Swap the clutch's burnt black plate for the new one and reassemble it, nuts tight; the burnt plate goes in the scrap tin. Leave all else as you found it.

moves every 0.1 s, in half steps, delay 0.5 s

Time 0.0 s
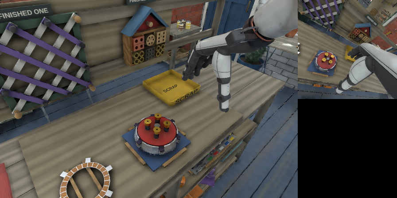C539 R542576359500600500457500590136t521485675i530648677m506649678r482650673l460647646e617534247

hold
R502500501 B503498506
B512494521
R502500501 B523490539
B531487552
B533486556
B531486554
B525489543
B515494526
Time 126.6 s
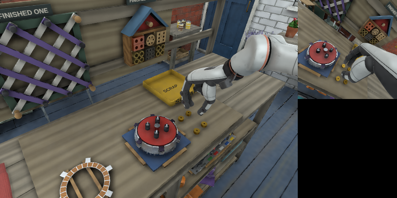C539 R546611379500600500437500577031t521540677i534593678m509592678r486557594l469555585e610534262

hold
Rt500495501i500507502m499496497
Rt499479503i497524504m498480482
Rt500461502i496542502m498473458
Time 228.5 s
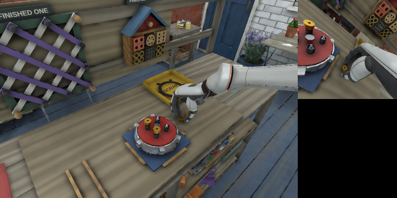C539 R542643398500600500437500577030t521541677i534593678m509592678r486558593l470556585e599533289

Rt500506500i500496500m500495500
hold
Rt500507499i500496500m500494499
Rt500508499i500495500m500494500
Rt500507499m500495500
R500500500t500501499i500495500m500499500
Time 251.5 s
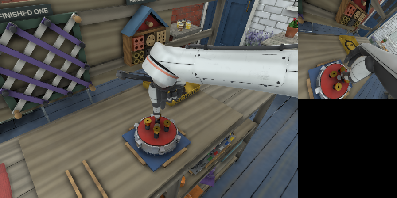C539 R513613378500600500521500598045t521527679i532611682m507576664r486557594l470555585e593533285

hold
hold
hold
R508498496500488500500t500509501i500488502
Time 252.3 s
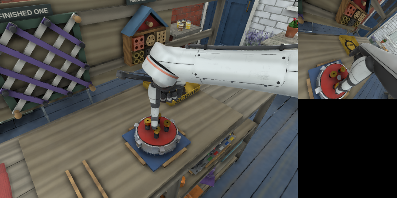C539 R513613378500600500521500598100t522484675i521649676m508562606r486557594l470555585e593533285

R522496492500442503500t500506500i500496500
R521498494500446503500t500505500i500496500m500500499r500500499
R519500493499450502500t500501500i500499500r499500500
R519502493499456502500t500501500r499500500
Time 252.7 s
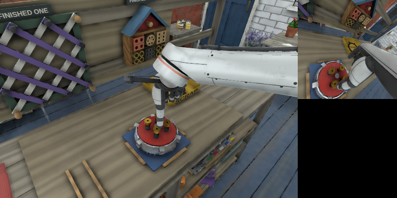C539 R515614377501600500498500600075t522500677i521630678m508562606r486557594l470555585e602532279

R518504494500464503500i500501500r500500501
R514506496500476503500
R510508498
R506506499500498500500
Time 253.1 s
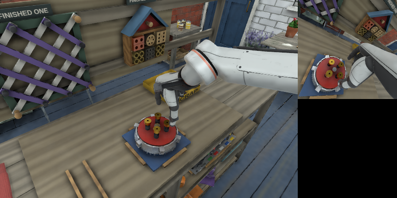C539 R520614376501600500457500590064t522508677i521624678m508562606r486557594l470555585e608533273

R501504498
hold
hold
hold
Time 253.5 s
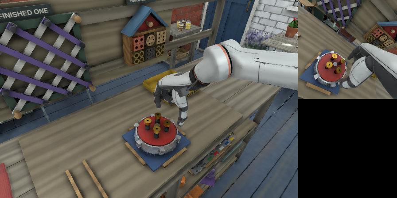C539 R523615374500600500437500578064t522508677i521625678m508562605r486557594l470555585e609533271

R502510501
R502520501
R501522498
R501518498
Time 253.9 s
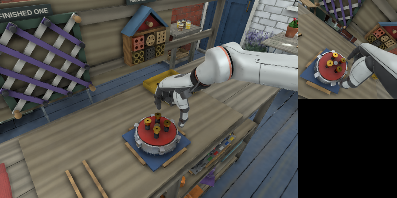C539 R523616374500600500437500578064t522508677i521625678m508562605r486557594l470555585e609533271

hold
R502504501
hold
hold
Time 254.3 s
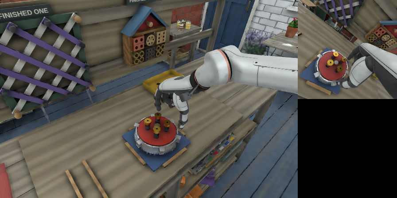C539 R523619374500600500437500578064t522508677i521625678m508562605r486557594l470555585e608533271

hold
R505498491499498502500
R507498482
R513498482500500500500
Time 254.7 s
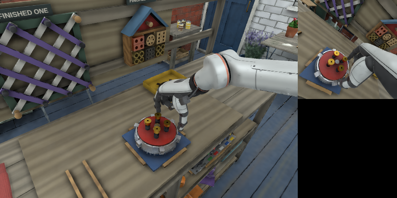C539 R523621374500600500437500578064t522508677i521625678m508562605r486557594l470555585e608533272

R513500485
R513500485i500496500
R510500482
R505498478i501493501
R496498476i502494501
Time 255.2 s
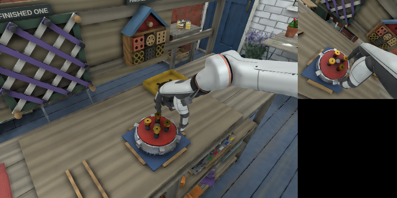C539 R524621372500600500436500577065t522508677i521627678m508562605r486557594l470555585e610533269

R489500475i504494501
R482500478i505496501
R473502480
R470502486i505505500
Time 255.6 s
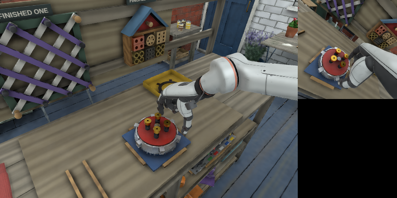C539 R526621369500600500437500578066t522508677i519628677m508562605r486557594l470555585e612534266

R474502497i503508500
R479502506i502510500
R484500513i500512500
R490498518i499511499
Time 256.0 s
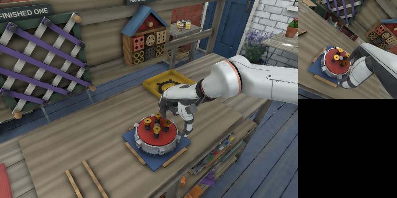C539 R525620365500600500438499579060t522508677i520616678m508562605r486557594l470555585e614534266

R498498522i499509499
R504498524i498507499
R514498524
R521498522i497500499
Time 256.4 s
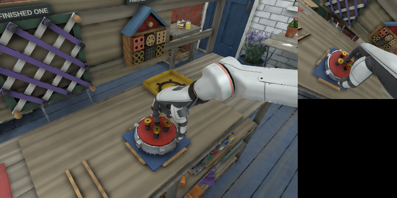C539 R519621364500600500437500577062t522508677i525620679m508562605r486557594l470555585e612533269

R523500516i497497500
R525500510i496494500
R524500502i497492501
R524498496i498490501
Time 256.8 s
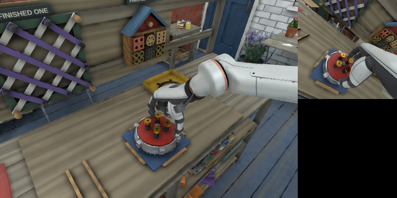C539 R518621368500600499436500577067t522508677i525630678m508562605r486557594l470555585e609533271

R519498490i499489501
R513500482i500490501
R505500478i501492501
R498500477i503494500
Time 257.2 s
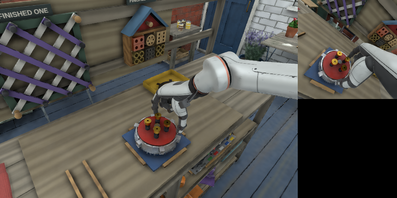C539 R523621371500600500436500577068t522508677i521633677m508562605r486557594l470555585e610533270

R489500478i503496500
R481500479i504498500
R476500482i504503501
R475502490i503507501
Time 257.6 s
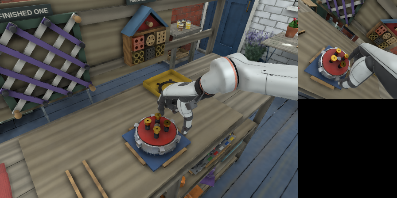C539 R526621369500600500437500578064t522508677i518624678m508562605r486557594l470555585e612534266

R476502498i502509500
R479500506i501510500
R484500513i500512500
R490500518i499512499
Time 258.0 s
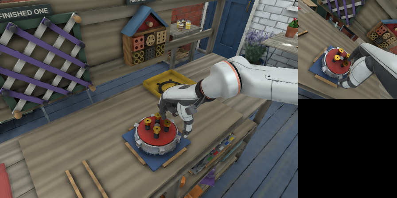C539 R524621365500600500437500578060t522508677i521615678m508562605r486557594l470555585e614534266

R499498523i498510499
R505498525i497509499
R512498526i497506499
R521498522i496501499
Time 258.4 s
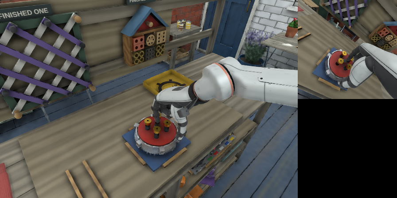C539 R519621364500600500437500577061t522508677i524619679m508562605r486557594l470555585e612533269

R524498515i497496500
R525500510i497493500
R523500504i499491501
R524498496i500490501
